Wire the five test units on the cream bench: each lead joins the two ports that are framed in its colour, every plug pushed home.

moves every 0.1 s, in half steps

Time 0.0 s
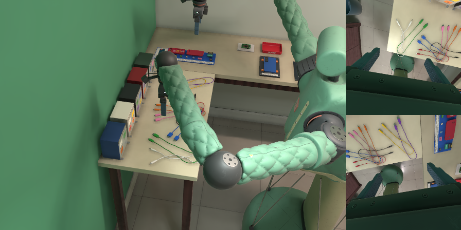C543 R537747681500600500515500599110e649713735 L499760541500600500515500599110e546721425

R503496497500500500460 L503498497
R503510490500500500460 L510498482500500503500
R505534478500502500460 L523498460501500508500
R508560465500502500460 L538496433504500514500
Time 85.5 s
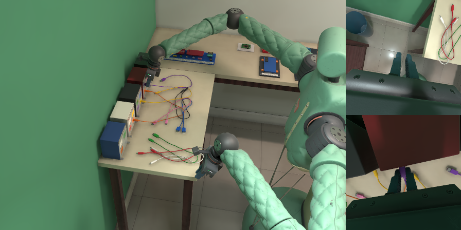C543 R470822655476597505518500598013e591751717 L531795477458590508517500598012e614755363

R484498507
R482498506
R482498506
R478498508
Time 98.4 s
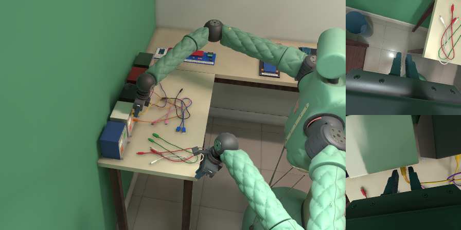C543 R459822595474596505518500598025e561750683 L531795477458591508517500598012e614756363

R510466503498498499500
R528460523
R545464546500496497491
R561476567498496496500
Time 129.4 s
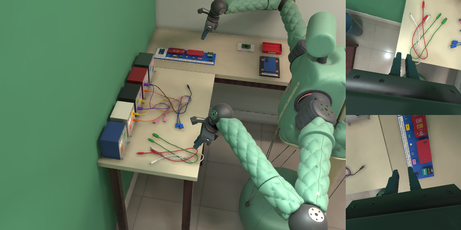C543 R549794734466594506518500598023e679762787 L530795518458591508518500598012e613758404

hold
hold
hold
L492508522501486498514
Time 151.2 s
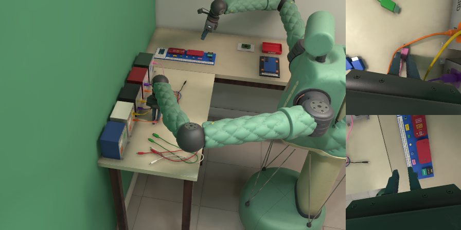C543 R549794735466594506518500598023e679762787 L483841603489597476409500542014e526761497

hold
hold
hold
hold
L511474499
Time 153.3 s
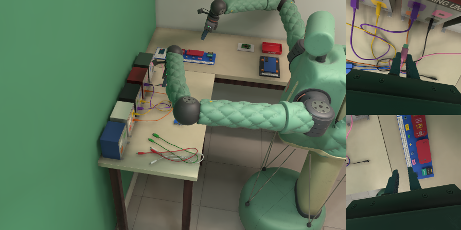C543 R549794735466594506518500598023e679762787 L492819652475597504517500599014e522750523

L445514574
L445514572
L447512560
L453508544
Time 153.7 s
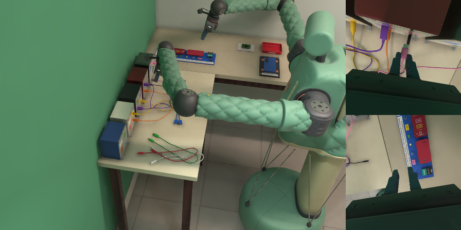C543 R549794735466594506518500598023e679762787 L482822666475597504518500598014e522754539

L462504523
L479500509
hold
hold
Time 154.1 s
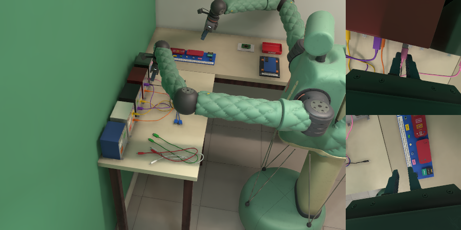C543 R549794735466594506518500598023e679762787 L476823669475597505517500598014e522755544

hold
L500492497
L500488497
L500488497
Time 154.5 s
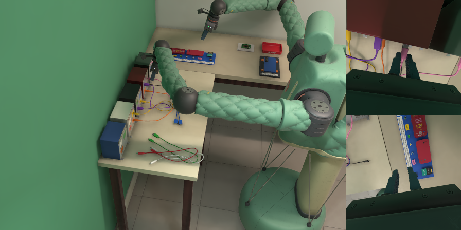C543 R549794735466594506518500598023e679762787 L476822669475597505517500598014e522755544

hold
hold
hold
L498498499
L496498499
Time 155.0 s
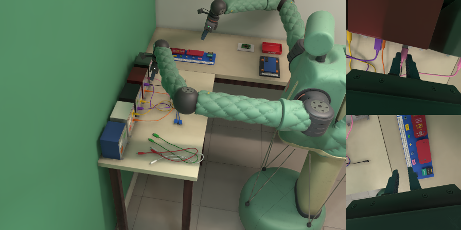C543 R549794735466594506518500598023e679762787 L476821669475597505517500598014e522755544

L493496499
L489498501
L486498501
L482498500
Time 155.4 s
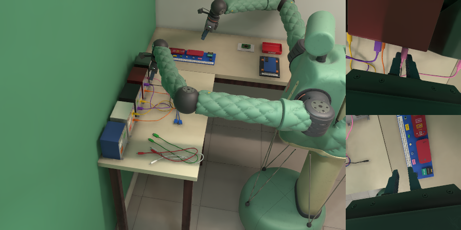C543 R549794735466594506518500598023e679762787 L475821669476597504517500599014e522755545

L479498500502502504500
L476500501
L477498502
L501498498500500500500
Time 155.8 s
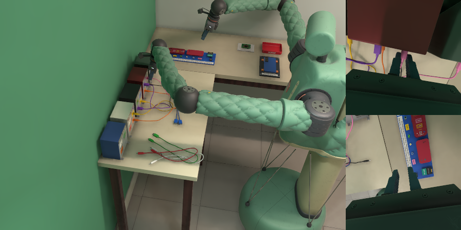C543 R549794735466594506518500598023e678762787 L474821670477597504518501598014e522756546

L501498498502500504500
L501498498502500504500
hold
hold
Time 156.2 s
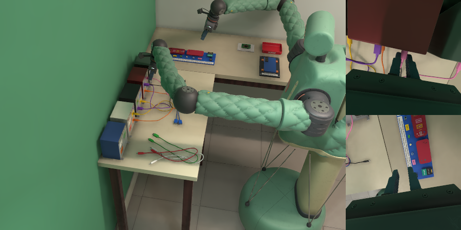C543 R549794735466594506518500598023e679762787 L473821670476597504518500598014e522755546

hold
L501498498500500503500
L504498498
L504496498502500501500
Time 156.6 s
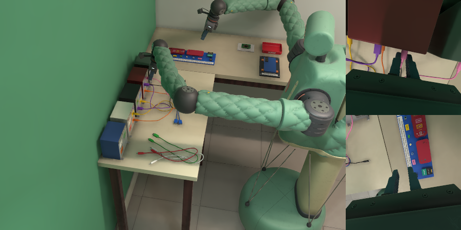C543 R549794735466594506518500598023e679762787 L473822670474597504518501598014e522755545

hold
hold
R493508481502516504500 L505496497500500500515
R482524462502534507500 L505494497
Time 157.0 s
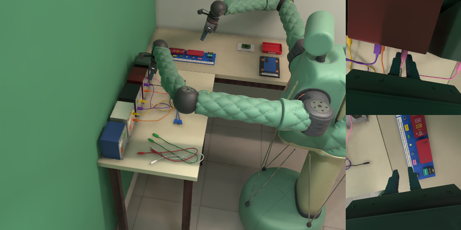C543 R547796733465593509525500597023e678762787 L473822670474596504518500598014e522755545

R471538442505552509500 L507480495
R466544432505562512500 L512464492503500500500
R462546427508566512500 L529446472502500504500
R465546426508566512500e353480476 L545444446502498510500
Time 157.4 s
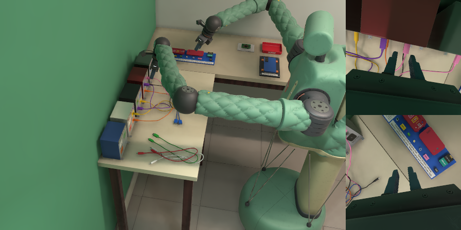C543 R540806719466590528563499577023e658758786 L477815666472596505518500598029e522752541

R462550427511568512500e338482466 L559458427503498513500
R461552428512568510500e331484452 L565470416503500513500
R460550430512568507500e329496440 L566474415503500513500
R463550429513568506500 L569476414501500514500
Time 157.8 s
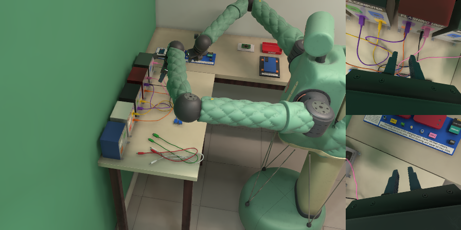C543 R533816707478585547590499543023e624755777 L489809652464593507518499598029e523745522

R463548429513568506500e338500419 L569472414501500514500
R465548429513566503500e345472404 L571472416501500514500
R467544433513562500500e362458400 L569474414504500514500
R472542443513554500500e384464402 L569476414504500514500
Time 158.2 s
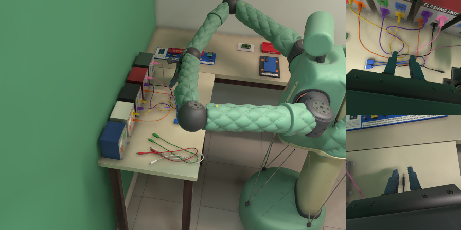C543 R524828691506579562600499492023e593750759 L504804632453588510518499598029e527739504

R479538459510540501500e415470424 L569474414501500514500
R488530477504524501500e447478448 L571472416501500514500
R496518492e473490473 L571474416501500514500
L570476413501500514500
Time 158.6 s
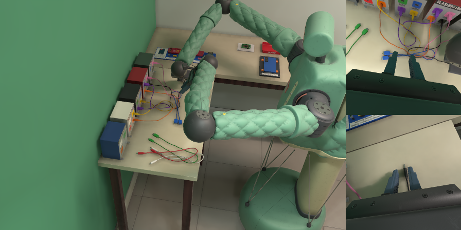C543 R521834687515577563597500477023e582744748 L519799614444582511518500598029e533735487

R500496497500500500500 L568474416501500514500
L560478425503498513500
L549482439502498510500
L533486457
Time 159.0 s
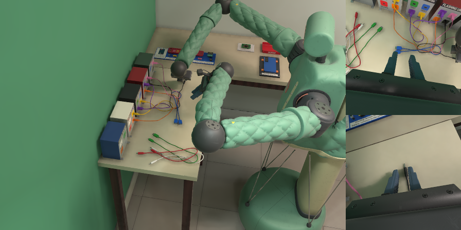C543 R521834686515576563597500477023e581744747 L530795600437577512518499598029e539733473

R503498500 L518492479
L508496491
hold
hold
hold
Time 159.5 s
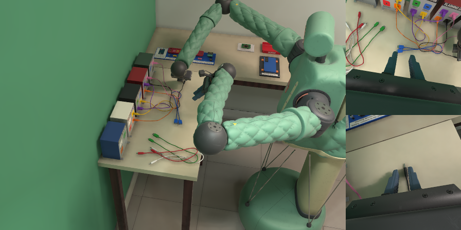C543 R521834686515576563597500477023e581744747 L532794598437577512518499598029e541733470

hold
hold
R498498499
hold
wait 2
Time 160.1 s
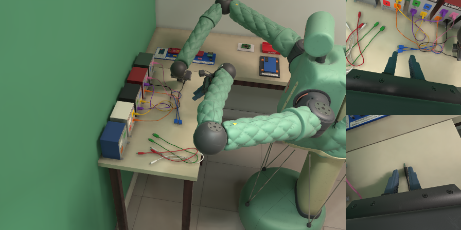C543 R521834686515576563597500477023e581744747 L531794598437577512518499598029e541733470

R506512500
R507526501499500502500
R507530501
R506520500
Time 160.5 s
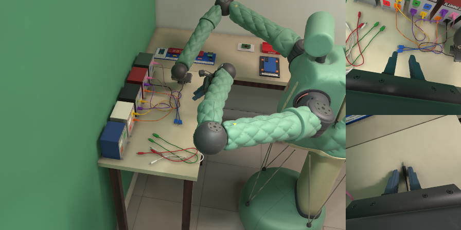C543 R522839687515577562597500477023e581746747 L531794598437577512518500598029e541733470

R506510500
R504502498
hold
R501498498500500500477
hold
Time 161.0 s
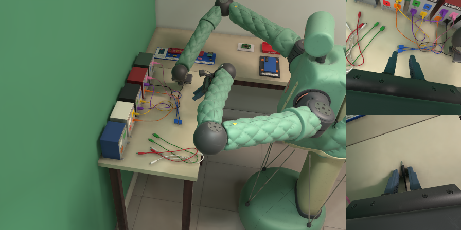C543 R522840686515577562597500477023e581747747 L532794598437577512518499598029e541733470

hold
hold
hold
hold
R497478516
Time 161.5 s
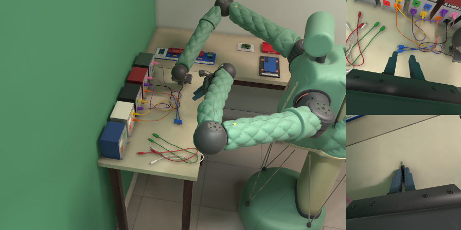C543 R522840687515577562597500477007e581747747 L531794598437577512518499598029e541733470

R490460534500498500500
R480460546500484500500
R472472549500464500500
R467484548502444501500e533480525
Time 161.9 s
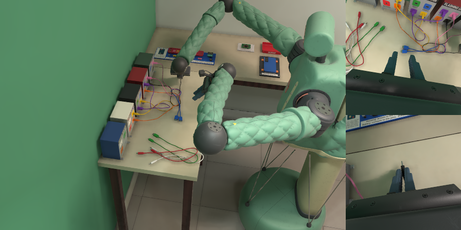C543 R517834696504577564600500494007e587744752 L532794598437577512518499598029e541733470

R470490542502432501500e541478529
R469490540502424501500
R468490538500422500500
R463492534500422500500
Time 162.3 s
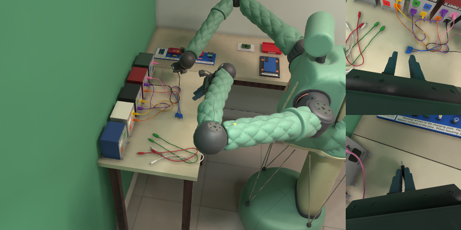C543 R510832705471577557589500546007e599740761 L532794598437577512518499598029e541733470

R460494529500424500500e573534556
R455494522499424502500e573544553
R453496518499424502500e566532542
R453496510499424502500e552516528
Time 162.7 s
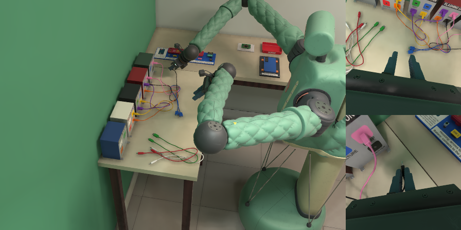C543 R500832709445577533552500586007e615745772 L532794598437577512518500598029e541733470

R451496503500426500500e542522522
R445494491499444502500e509530508
R441498480499466502500e474522491
R444496479500484500500
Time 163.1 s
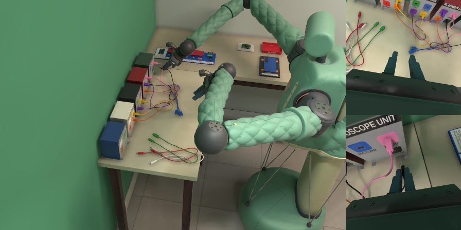C543 R489832707437577512519500598007e620749774 L532794598437577512518500598029e541733470

R455498485
R475496492
hold
hold
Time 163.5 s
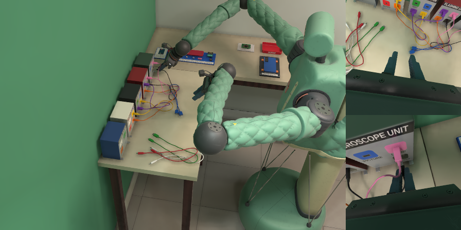C543 R484832706437577511518500598007e615748772 L532794598437577512518500598029e541733470

hold
hold
hold
R500496497
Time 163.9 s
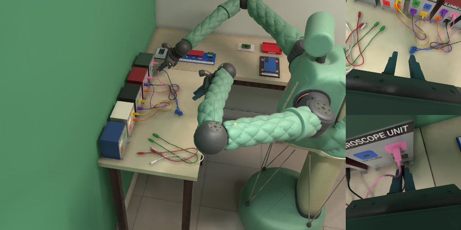C543 R484832706437577511518500598007e615748772 L532794598437577512518500598029e541733470

R500496497
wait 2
R498498499
R494498500500500503500
R492496501
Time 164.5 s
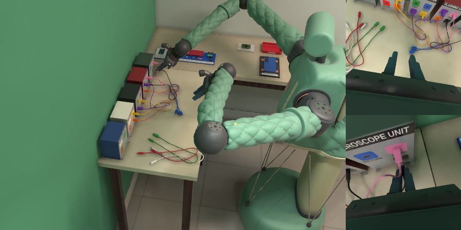C543 R483832706437577511518500598007e614749772 L532794598437577512518500598029e541733470

R492496501
R490496499
R489496501
R489496501
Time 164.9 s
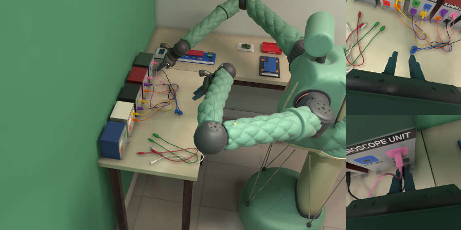C543 R481832707436576511518500598008e613749771 L532794598437577512518500598029e541733470

R487496503
R485496503
R483496501
R483496501
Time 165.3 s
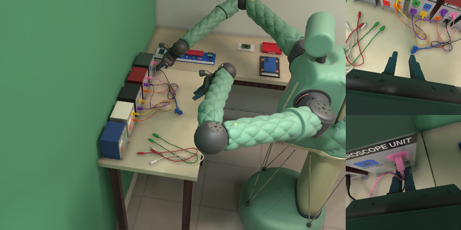C543 R479832707437577511518500598008e612749770 L532794598437577512518500598029e541733470

R480494502
R476494503
R476496503
R501498498500500500500
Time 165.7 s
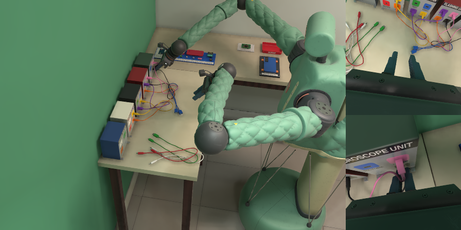C543 R478832707438577512518500598008e610748770 L532794598437577512518500598029e541733470

R501496498500500503500
hold
hold
hold
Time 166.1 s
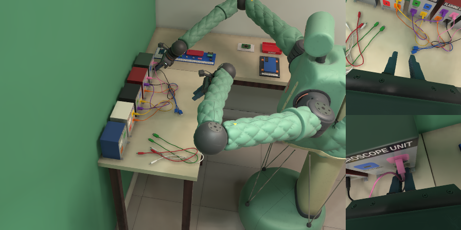C543 R478832707437577512518500598008e611749770 L531794598437577512518500598029e541733470

hold
R500496497
R503496497
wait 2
R503496497500500500515 L497508503500482497496
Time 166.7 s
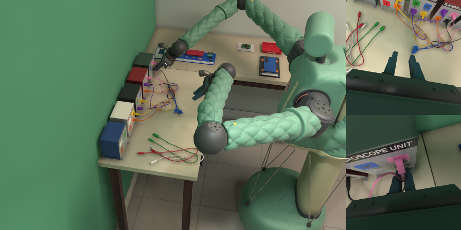C543 R478832707437576512518500598008e611749770 L531794598437577512518500598029e541733470

R508494496 L494522508499462492500
R532480493 L489534517499444489500
R554462488 L486542520502430486500
R556442492498500496500 L486544520503426484500e461514596
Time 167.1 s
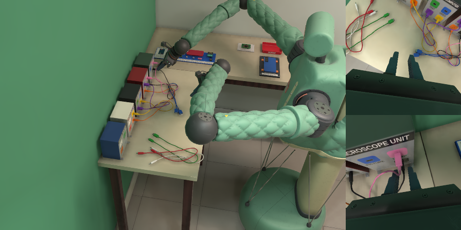C543 R484829706437576512518500598023e616748772 L529801601443582489481500598025e533736486

R548430499498500490500 L486546517504424485500e475484589
R560430506497500487500 L484542516507424488500e486462582
R580444510497500485500 L486542517509426489500e484494565
R595452514497500482500 L486544520512424489500e480532549
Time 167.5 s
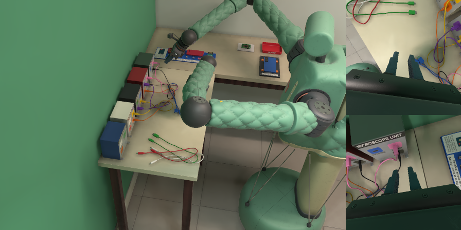C543 R497816707443581510518501598023e627743777 L525811605464587467432500574025e529731502

R598458514497500482500 L486546520513424490500e479558534
R596460513497500482500 L482544519514426493500e481560523
R598460511497500482500 L483544517515426494500e484562516
R599460513497500479500 L486546517515426497500e488558508
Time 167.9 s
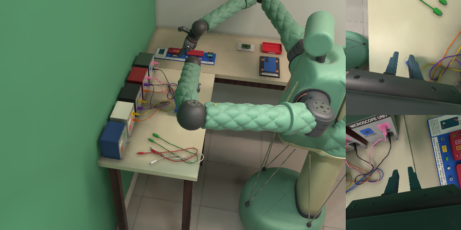C543 R515809710452587508518501598023e643744782 L522820609487592462406500534025e526742507

R602458515497500479500 L486548517517426499500e490558502
R601456517497500482500 L486542517516430500500
R601458514497500482500 L488538514514436502500
R593464513497500482500 L494534510510456503500
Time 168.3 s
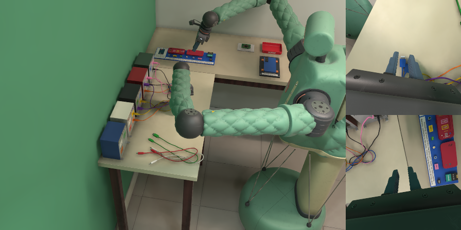C543 R538800714465594506518501598023e659748785 L519831614507596472403500477025e524752505

R582466511499500483500 L496528505506474502500
R568472510497500487500 L499518502
R547480506498500493500 L498504499502496501500
R526486503
